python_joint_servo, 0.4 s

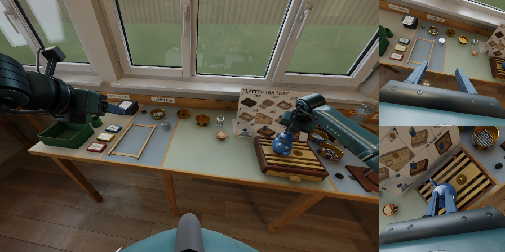R joints 56 51 -48 75 -134 82 52, 590 -462 986, 33 -27 -91, -61 -79 1, 15. L joints 116 72 -95 137 -110 71 60, 443 228 1203, 73 -14 -67, -18 -98 1, 68. Torso joints 473. Base. Head 0 39. Camera 115 0 1412, 78 0 -63, 0 -100 0
right.servo_j([0.976, 0.894, -0.837, 1.303, -2.334, 1.438, 0.904])
right.gripper.move(0.015)
left.servo_j([2.026, 1.264, -1.658, 2.390, -1.918, 1.233, 1.046])
left.gripper.move(0.068)
torso.move(0.473)
base.move(0.000, 0.000, 0.000)
head.move(-0.001, 0.682)

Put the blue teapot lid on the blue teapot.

right.servo_j([0.964, 0.904, -0.830, 1.319, -2.327, 1.431, 0.914])
right.gripper.move(0.011)
head.move(0.000, 0.682)
